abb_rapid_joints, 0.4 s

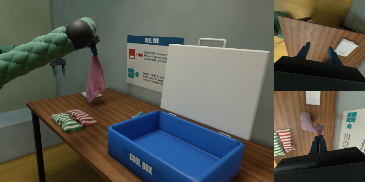R joints 125 42 -105 98 -81 81 -39, 836 -189 380, 38 3 -93, 92 5 38, 4. L joints 98 46 -87 104 101 -92 -40, 764 175 193, -2 -12 -99, 99 -17 0, 61. Torso joints 532. Camera -76 -1317 525, 74 61 -27, 64 -77 3
T_ROB_R: MoveAbsJ [125.0,41.7,-105.3,98.0,-81.0,80.5,-38.6], vmax, fine, tool0;
T_ROB_R: g_MoveTo 4.2;
T_ROB_L: MoveAbsJ [98.0,45.9,-86.9,104.3,101.4,-91.5,-40.3], vmax, fine, tool0;
T_ROB_L: g_MoveTo 60.6;
Set_torso [531.7];

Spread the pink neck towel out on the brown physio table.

T_ROB_R: MoveAbsJ [123.8,42.6,-102.7,98.7,-77.6,78.6,-53.0], vmax, fine, tool0;
T_ROB_R: g_MoveTo 6.1;
T_ROB_L: MoveAbsJ [95.2,46.2,-83.8,103.0,105.4,-86.6,-41.8], vmax, fine, tool0;
